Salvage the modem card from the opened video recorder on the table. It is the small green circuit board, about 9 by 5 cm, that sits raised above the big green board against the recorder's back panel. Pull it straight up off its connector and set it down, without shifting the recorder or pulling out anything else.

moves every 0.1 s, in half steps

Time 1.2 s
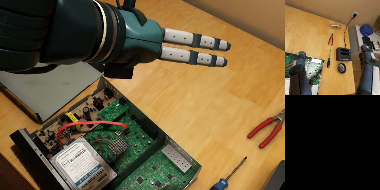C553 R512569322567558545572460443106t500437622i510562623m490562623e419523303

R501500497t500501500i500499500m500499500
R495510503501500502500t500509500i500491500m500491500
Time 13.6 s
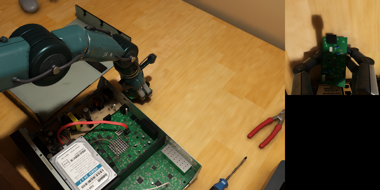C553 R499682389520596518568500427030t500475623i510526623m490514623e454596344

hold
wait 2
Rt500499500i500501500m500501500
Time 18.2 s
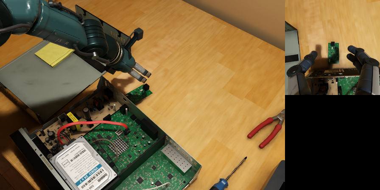C553 R497653387541583538568500426060t500462622i510537623m490536623e438570339

done
